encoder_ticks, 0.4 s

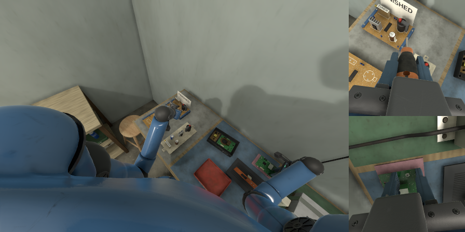R joints 46 14 89 -1 -102 76, 389 -534 839, 0 -1 -100, -85 52 0, 32. L joints -10 0 131 0 -88 0, 525 137 1027, 67 -12 -73, -17 -99 0, 33. Torso joints 708. Base. Camera 99 21 1622, 54 17 -83, 30 -95 0
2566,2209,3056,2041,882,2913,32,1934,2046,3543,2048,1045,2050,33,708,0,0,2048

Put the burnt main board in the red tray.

2471,2162,3179,2000,905,2732,32,1934,2045,3544,2048,1045,2050,23,708,0,0,2048
